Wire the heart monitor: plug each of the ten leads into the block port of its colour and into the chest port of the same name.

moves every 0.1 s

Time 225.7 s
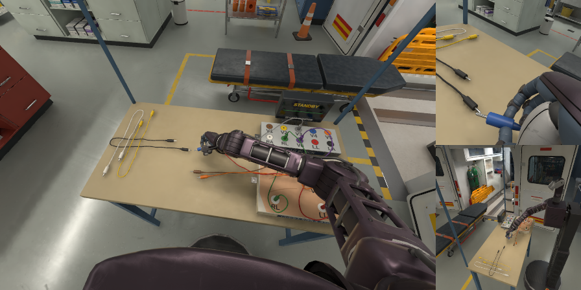C557 R487637342457590492481499598002t513527590i517547591m506537557r492534551l483533546e571591291 E508557

R537448509505496478500t503516492i502485490r500500498e522454519
R550458512506494477500i503484490m500500498r500500498l500500498
R560471514506493477500m500500498r500501498l500501499
R567480515506493477500t503517491l500501499
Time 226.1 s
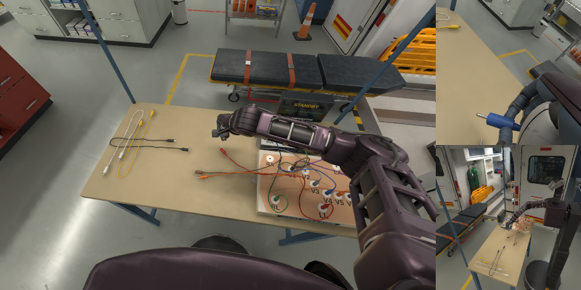C557 R506620346485599498474498597002t513527590i516546592m506537554r492534549l482534544e581575295 E508557

R569487515506493478500t503515493i503485491m500501498r500501499
R570489516507492478500t503510495i502490494r500501499l500501499e531472486
R570491516508491478500t503508497i502492496e530475483
R569492516509489479500e528480480
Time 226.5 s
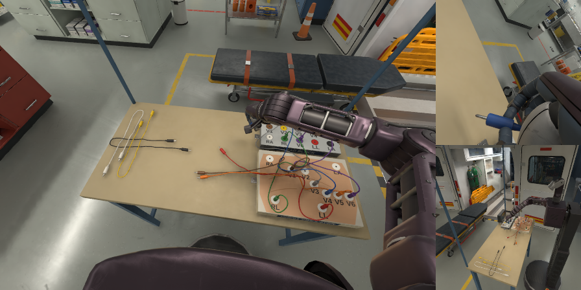C557 R534616353514599507463498593003t513527590i517546592m506538552r492535547l482535543e592564290 E508557

R569494515511486480500r499501499e529484475
R570496514513483480500i499491495e529485471
R571497514515480480500t502511495i499490493
R571499514516478480500t502512494i500488492
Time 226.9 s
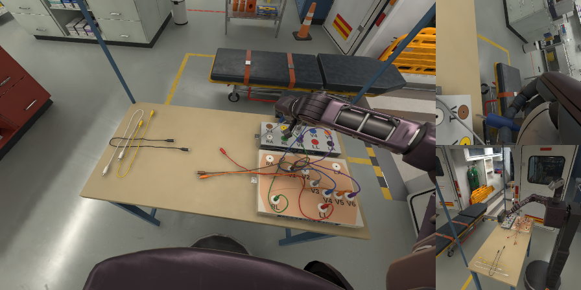C557 R563614360535589529443496582003t514527590i516547592m506538552r491536547l482535543e603558280 E508557

R570500514516477481500t502514493i502487491
R568505514516476482500t503515492i502485490
R565511514516475484500t504517491i502484489
R556521514515475487500i503484488
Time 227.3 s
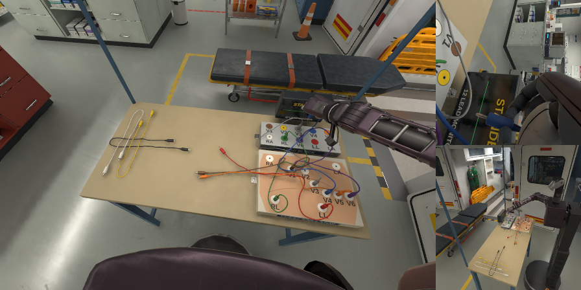C557 R589616367540571558420497559003t514527590i515546592m506538552r491536547l482535543e609556271 E508557

R545531514515475492500t503513494i503488492
R530539511511478495500t502509496i502491495
R516543506507484498500
R507538503504491499500
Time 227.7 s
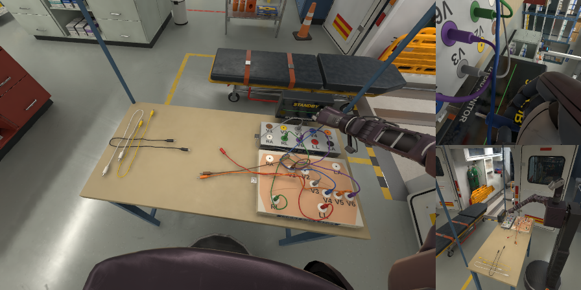C557 R603629371526557578406497533003t515527590i517546593m506538552r491536547l482535543e602562280 E508557

R502529500
R500517499
hold
hold
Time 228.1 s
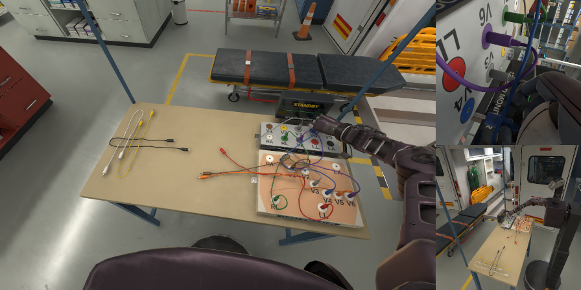C557 R604638372523556580405497530003t514527590i518546593m506538552r491536547l482535543e597571283 E508557

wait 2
R499499499
R499500501501500502500
R500500503502500506500
R500501504502500508500
